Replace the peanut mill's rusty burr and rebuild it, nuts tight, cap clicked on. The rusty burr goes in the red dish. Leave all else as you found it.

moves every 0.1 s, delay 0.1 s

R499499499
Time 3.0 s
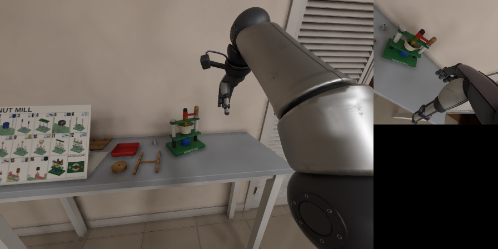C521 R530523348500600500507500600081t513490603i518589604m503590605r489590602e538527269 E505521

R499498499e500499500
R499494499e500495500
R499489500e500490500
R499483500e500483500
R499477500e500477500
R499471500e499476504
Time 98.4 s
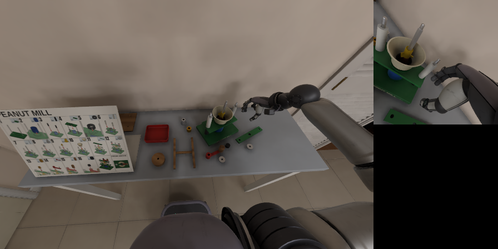C554 R566602340483598495471500596040t512513604i520566605m506565605r492534556e609570252 E496554

R445461510498511510500
R446474509498510509500
R452489508499507506500
R464500505500504504500e493491516
hold
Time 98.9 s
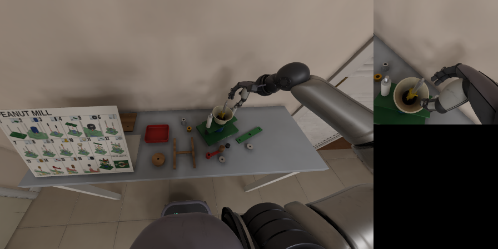C554 R547587344469595495485501599040t512513604i520566605m506565605r492534556e605560262 E496554

R490503501
hold
R498500500
hold
hold
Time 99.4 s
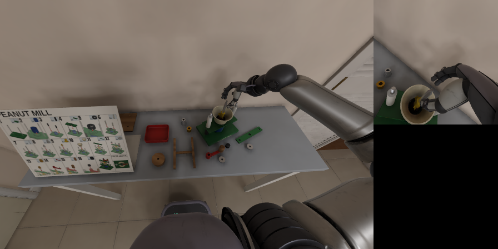C554 R541589345468595496486500599040t512513604i520566605m506565605r492534556e604559264 E496554

Rt500498500i500502500m500501500
Rt500488501i500514499m500508500r500500504
Rt498474497i500528494m499520498r499508524
Rt500464490i498536488m498535491r497540541
Rt500469486i498531485m498534488r498564532
Rt500480488r499565510
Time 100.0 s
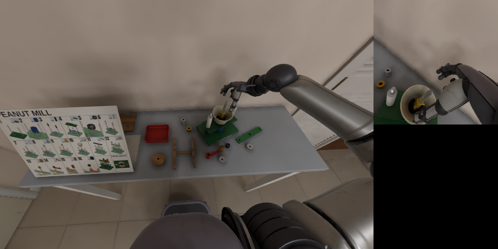C554 R541589345468595496486500599081t512484601i519597598m504591601r491552591e604559264 E496554

Rt501491492
Rt501496496m500507495
Rt501498497m500504497r500510494
R499508499t500505505i500492507m500496504r500499503
R499524499t500510508i500489509m500492507r500497503
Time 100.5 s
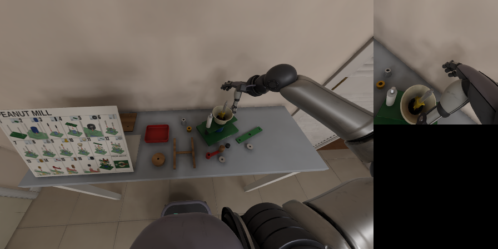C554 R541589345468595496486500599081t513470590i518610590m504610591r489608589e604559264 E496554

R499540499t500506505i500499500m500499500r500496504
R499549499t500505503i500498500m500499500r500495503
R499548498t500499499i500497502m500496503r500496503
R499539498i500497502m500496503
R499527499500500500500t500501500i500498502m500495503
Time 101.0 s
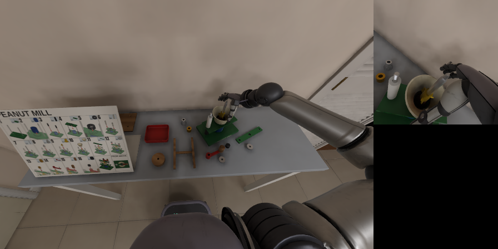C554 R541604344468595496486500599081t513477596i518602596m504603597r490601595e605563264 E496554

Rt500502502m500499501
Rt500504502i500498501m500498501
Rt500500501i500498501m500499501
Rt500503501i500499501
Rt500508503i500497502m500498501
Rt500501500i500501499m500499500
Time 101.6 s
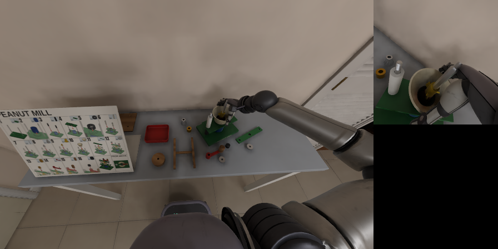C554 R541609344468594495486500599081t513479598i518599598m504600599r490600596e605564264 E496554

Rt500499500i500498501m500497502r500496502
Rt500500501i500497502m500496503r500495503
Ri500498502r500495503
Rt500503502i500497502m500496503r500496503
Ri500497502m500495503r500496503
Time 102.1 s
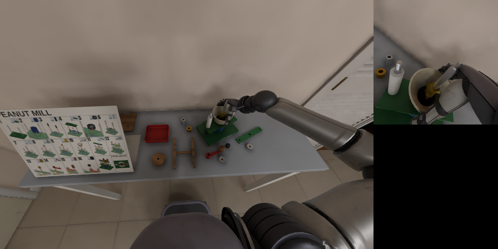C554 R541609344468594495486500599081t513483600i517596600m504596602r490596599e605564264 E496554

Rt500503502i500496503m500495503r500495503
Ri500496503m500494502r500494502
Rt500505502i500494503m500494501r500493501
Rt500501500i500498500m500495500
Rm500496500r500495500
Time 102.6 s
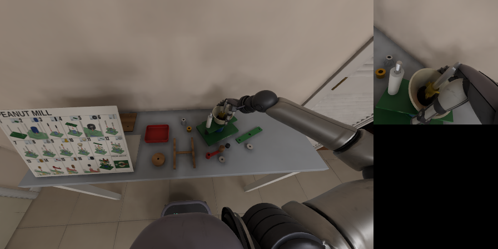C554 R541609344468594496486500599081t512485601i518594602m504588605r490588602e605564264 E496554

Rm500496500r500495500
Rm500495500r500495500
Rt500503501i500501500m499500500r500501500
Rt500507502i500498501m500499500
Rt500511503i500496501m500498500
Rt500511503i500494502m500496500
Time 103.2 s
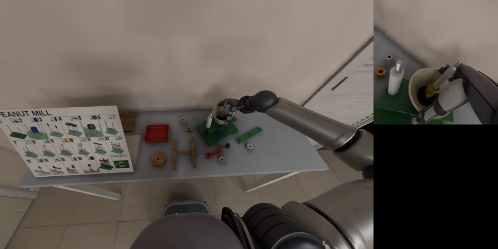C554 R541609344468594495486500599081t513487602i518594602m503585605r490584602e605564264 E496554

R499498500i500494502m500495500
R498494500t499508502m500494501
R498491500
R498487501m501494501
R499486500
